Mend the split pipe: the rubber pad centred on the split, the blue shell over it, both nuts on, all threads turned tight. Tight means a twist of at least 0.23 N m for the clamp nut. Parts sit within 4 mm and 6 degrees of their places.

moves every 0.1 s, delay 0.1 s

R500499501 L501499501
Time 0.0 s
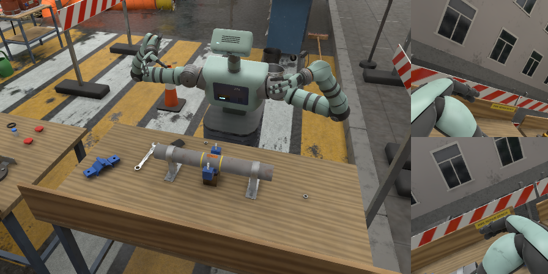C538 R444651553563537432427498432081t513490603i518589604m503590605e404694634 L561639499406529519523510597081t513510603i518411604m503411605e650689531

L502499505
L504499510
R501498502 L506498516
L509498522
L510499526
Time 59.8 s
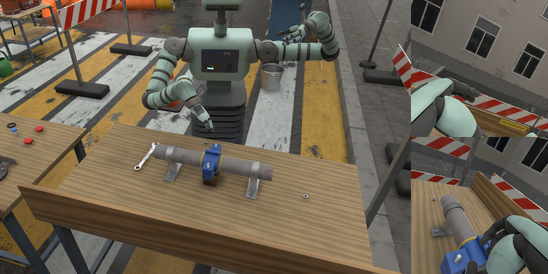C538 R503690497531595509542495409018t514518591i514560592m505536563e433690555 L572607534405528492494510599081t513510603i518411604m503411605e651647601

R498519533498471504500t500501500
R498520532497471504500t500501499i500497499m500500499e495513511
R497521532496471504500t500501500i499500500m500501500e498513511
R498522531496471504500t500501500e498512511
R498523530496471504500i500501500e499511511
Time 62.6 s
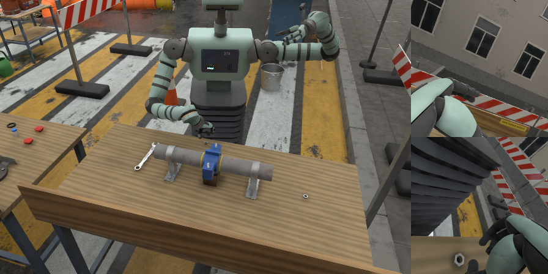C538 R500734539500600500587500549015t514520591i514558591m505537563e432710574 L572607534405528492494510599081t513510603i518411604m503411605e651647601

R499518501500501500500
R499516501
R499513501
R499510501e506507507
R499507501
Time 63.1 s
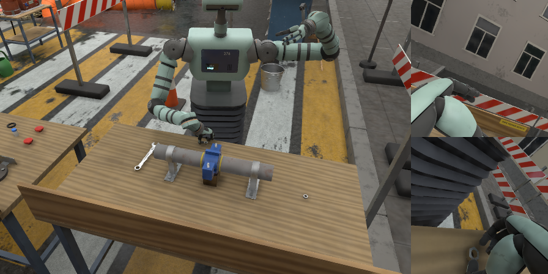C538 R500743539500600501588500548015t514520591i514558591m505537563e434714578 L572607534405528492494510599081t513510603i518411604m503411605e651647601

R499503501
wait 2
Rt500503500i500498500
Rt501505500i501495500
hold
Ri500495500
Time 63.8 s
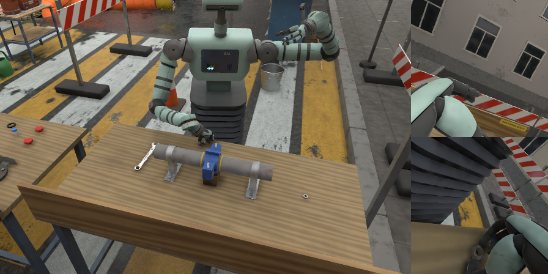C538 R500745539500600500588500548013t514522591i514557591m505537562e435715580 L572607534405528492494510599081t513510603i518411604m503411605e651647601

Rt500502500i500495500
Ri500495500
Rt500498500i500499500
Rt500500499i500499499m500500499
Rt500502498i500498498m500500497
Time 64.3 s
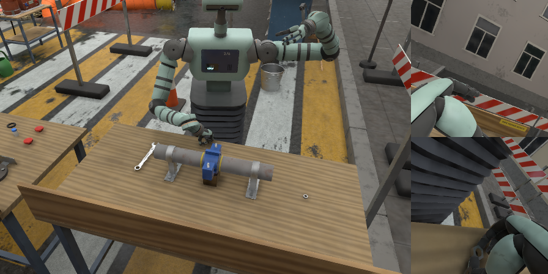C538 R500745539500600500588500548008t514524591i515551592m505537562e435715580 L572607534405528492494510599081t513510603i518411604m503411605e651647601

hold
Rt501504499i501496499m500500497
Rt500503499m500500497
hold
R500498501t500504499m500500497
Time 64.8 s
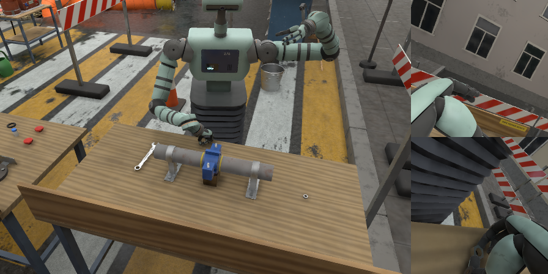C538 R500745539500600500588500548006t515525590i515551591m505537559e435715580 L572607534405528492494510599081t513510603i518411604m503411605e651647601

R500492501
R499484500499502500500
R499475497499506500500i500496498m500500498
R501467493500510500500
R503461484501513500500e498485480
